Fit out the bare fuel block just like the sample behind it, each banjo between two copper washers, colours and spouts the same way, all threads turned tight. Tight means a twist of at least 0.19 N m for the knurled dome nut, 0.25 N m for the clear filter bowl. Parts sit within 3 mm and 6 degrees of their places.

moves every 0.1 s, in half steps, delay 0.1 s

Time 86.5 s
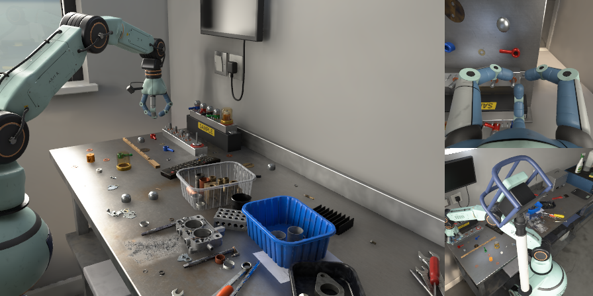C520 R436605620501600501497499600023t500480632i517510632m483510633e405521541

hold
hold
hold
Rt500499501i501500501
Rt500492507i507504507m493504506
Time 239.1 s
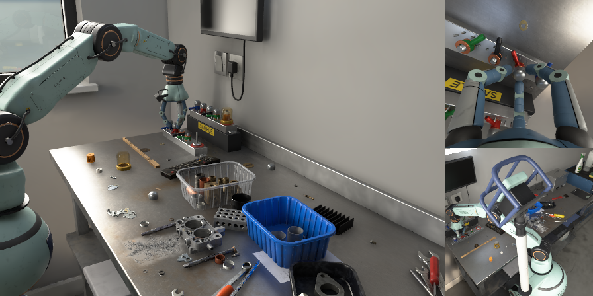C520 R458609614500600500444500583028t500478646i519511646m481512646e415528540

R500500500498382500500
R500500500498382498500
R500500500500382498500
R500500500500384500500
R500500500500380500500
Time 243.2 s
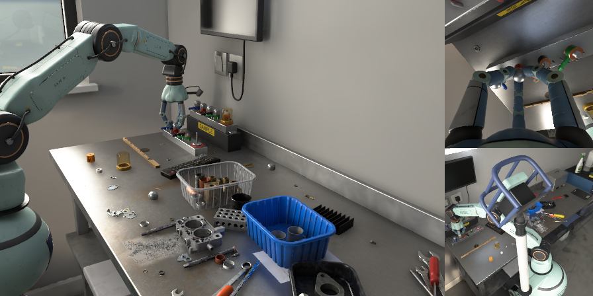C520 R458610614500600500466500406019t500484646i515509646m484509646e416528540

R500498498500448500500t500497500i502501500m498501500
R500498500500406500500t500497500i503502500m498502500
R500500500500386498500
R500502500500384498500
R500500500500384500500t500498500
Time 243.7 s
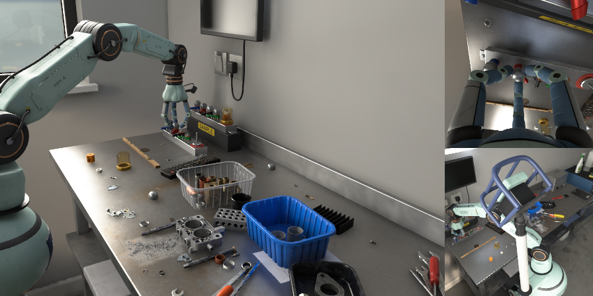C520 R458610614500600500536500407025t500480646i518511646m481510646e416528540

R500500500498382500500i501500500
R500500500498380498500t500498500
R500500500500384498500m500501500
R500500500500384500500
R500500500500380500500
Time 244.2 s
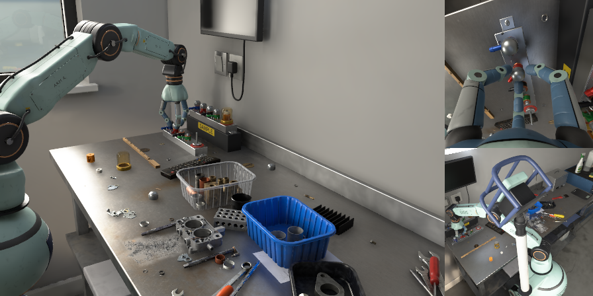C520 R458610614500600500600500492028t500478646i519511646m481511646e415528540

R500500500500384500500
R500500500498382498500
R500500500498380498500
R500500500500380500500
R500500500500384500500
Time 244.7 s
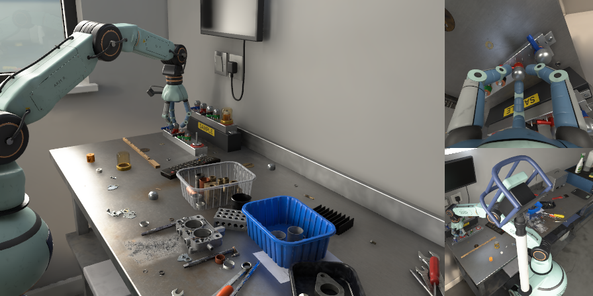C520 R458610614500600500551500586028t500478646i519511646m481511646e415528540

R500500500498380498500
R500500500498382498500
R500500500500382500500
R500500500500382500500
R500500500500382498500
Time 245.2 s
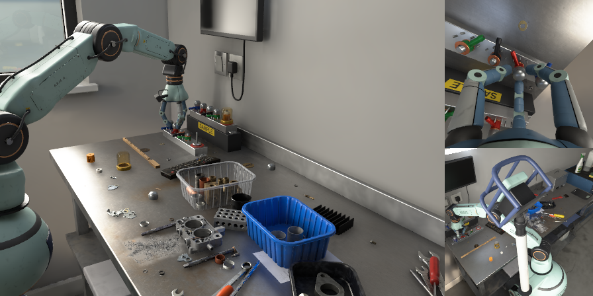C520 R458610614500600500444500583028t500478646i519511646m481511646e416528540

R500500500498384498500
R500500500498384498500
R500500500500382500500
R500500500500382500500
R500500500500382498500
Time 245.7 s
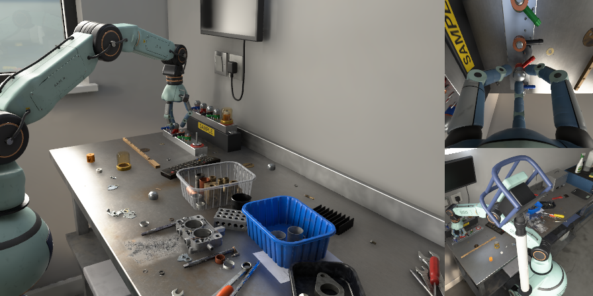C520 R458610614500600500401500487028t500478646i519511646m481511646e416528540

R500500500500388498500t500504500i496498500m504497500
R500500500500432500500
R500500500500484500500t500504500
R500500500500546500500t500505500i496498500m501500500
R500500500500592500500i501500500
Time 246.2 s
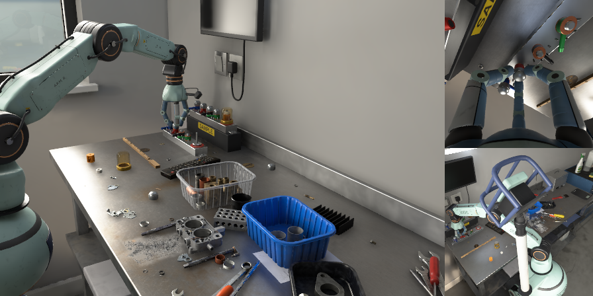C520 R458610614500600500424500435021t500482646i516509647m483510647e416528540

R500500500500610500500t500501500i499499499m502499499
R500500500500614502500t500503498i493497497m507495497
R500500500500614502500t500507496i487494494m512492494
R500500500500614500500t500510494i484493492m514491492
R500500500500614500500t500510495
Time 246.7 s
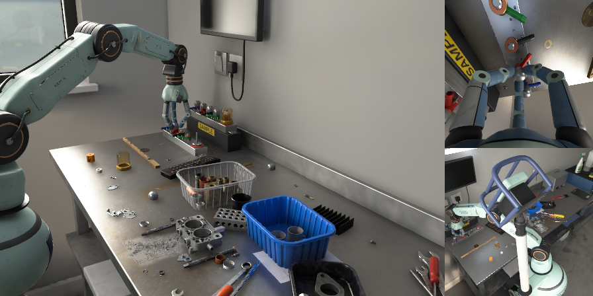C520 R458610614500600500406500533019t500484646i516508646m485509646e416528540

R500498500502614500500m513492493
R500498500502614502500t500509496
R500498502500614502500
R500498502500616502500
R500498502500614500500
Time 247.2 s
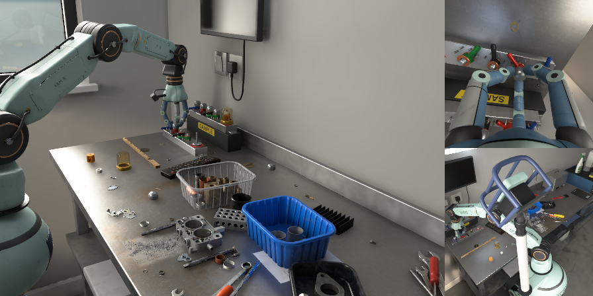C520 R458610614500600499485500599018t500483646i516507646m485508646e416528540

R500498500502614500500i484495493m512494494
R500498502502614500500
R502498502500614500500
R502500502500616502500
R502500500502612500500
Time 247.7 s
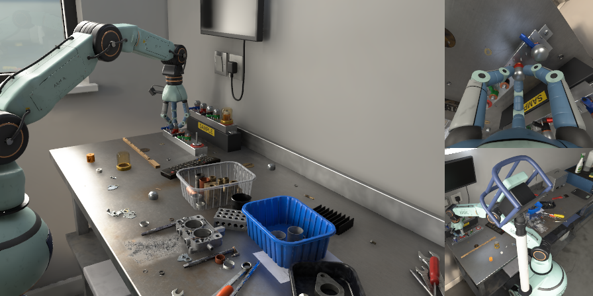C520 R458610614500600499581500559018t500483646i515507646m485508646e415528540

R502498500502610500500
R502498500500592500500
R502500500500574500500
R502500500502564500500
R502498500502562500500
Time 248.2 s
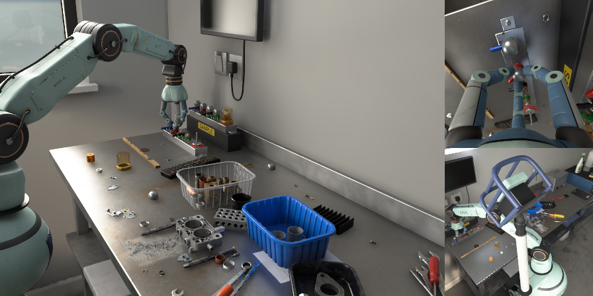C520 R458610614500600500597500475018t500483646i515508646m484508646e415528540

R502498500500564500500
R502500500500564500500
R502500500500562500500
R502498500500562500500
R502498500500562500500
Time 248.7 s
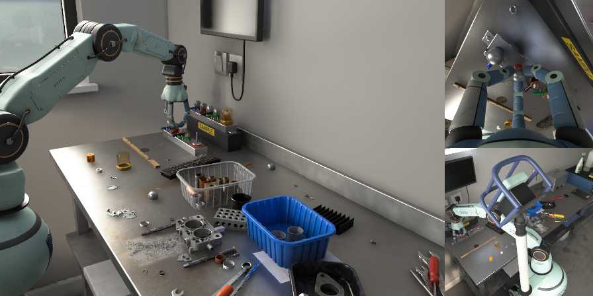C520 R458610614500600500566500425018t500483646i514508646m484508646e415528540

R502500500500562500500m515494493
R502500498500562500500
R500498498500564500500
R500500500500564500500
R500500500502564500500
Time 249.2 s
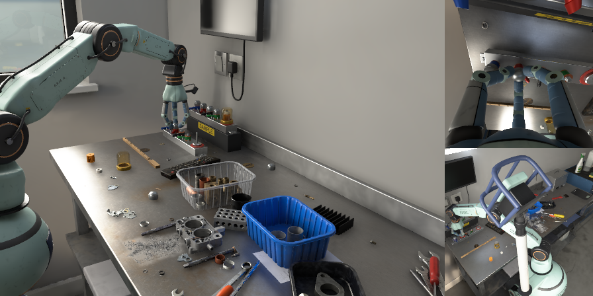C520 R458610614500600500512500401018t500483646i514508646m484509647e415528540

R500498500502562500500
R502498500500556500500
R500500500500536500500
hold
hold
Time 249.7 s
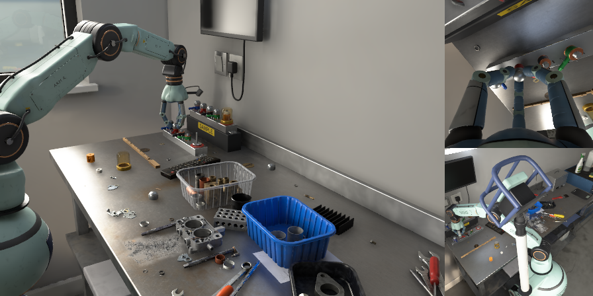C520 R458610614500600500466500406018t500484646i515508646m484509647e415528540

hold
Rt500505498i493497497m507496497
R500498498500490500500t500499500i499500500m501500500
R500500498500450500500t500498500i502501500m498501500
R500500500498408500500t500496500i503502500m497503500
R500500500498390500500
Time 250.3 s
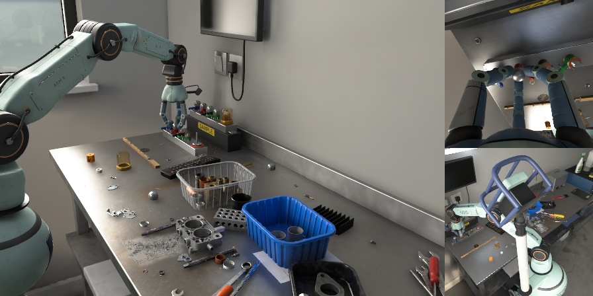C520 R458610614500600500492500400022t500481646i516510647m483509647e415527540

R500500500500384498500
R500500500500386498500t500499500i502501500m499500500
R500498500500388500500t500499500
R500500500500384500500
R500500500500386500500t500499500
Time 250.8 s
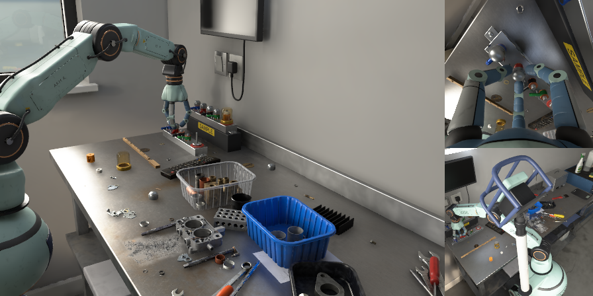C520 R458610614500600500584500446028t500479646i519511647m481511647e415528540

R500500500498386498500
R500500500500386498500
R500500500500384500500
R502500500498386500500
R500502500498384498500
